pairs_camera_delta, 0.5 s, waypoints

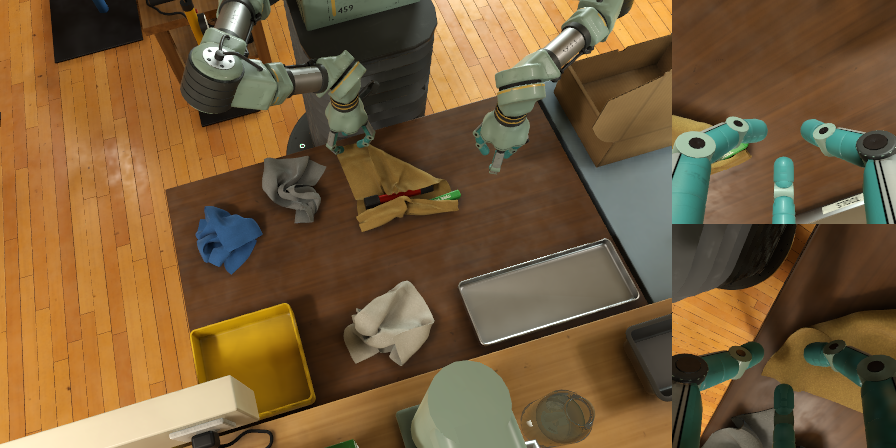R 30 -197 1322, 7 42 91, 27 87 -42, 38, tips 0 -27 146, 23 14 146, -24 13 146. L 342 -145 1200, 7 42 91, 96 -28 5, 32, tips 0 24 146, 21 -12 146, -21 -12 146. Base. Camera 1953, -7 -41 -91

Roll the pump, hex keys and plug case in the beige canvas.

R: position x=+20 y=+33 z=-49 rotation rx=+7.3 ry=+18.3 rz=+5.3 grip=-1 thumb thumb_x=+0 thumb_y=+0 thumb_z=+0 index index_x=+0 index_y=+0 index_z=+0 middle middle_x=+0 middle_y=+0 middle_z=+0 | L: position x=-1 y=+0 z=+0 grip=+1 thumb thumb_x=+0 thumb_y=+0 thumb_z=+0 index index_x=+0 index_y=+0 index_z=+0 middle middle_x=+0 middle_y=+0 middle_z=+0 | base forward=+0 left=+0 turn_left=+0.0
